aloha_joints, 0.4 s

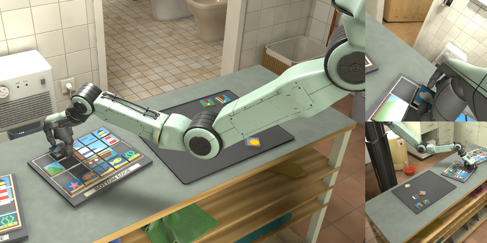R joints -11 41 60 -11 -65 29, 834 136 35, 3 11 -99, 97 -25 0, 26, tips 23 26 129, 22 86 131, 8 54 76, -14 52 67. Torso joints 625. Base. Camera -22 860 891, 41 -71 -57, -85 -52 4
[-0.193, 0.711, 1.042, -0.195, -1.130, 0.507, 0.22, 0.023, 0.026, 0.129, 0.022, 0.086, 0.131, 0.008, 0.054, 0.076, -0.014, 0.052, 0.067, 0.625, 0.000, 0.000, 0.000]

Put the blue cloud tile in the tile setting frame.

[-0.188, 0.719, 1.022, -0.179, -1.114, 0.491, 0.09, 0.023, 0.034, 0.126, 0.023, 0.077, 0.128, 0.008, 0.053, 0.076, -0.014, 0.052, 0.067, 0.625, 0.000, 0.000, 0.000]
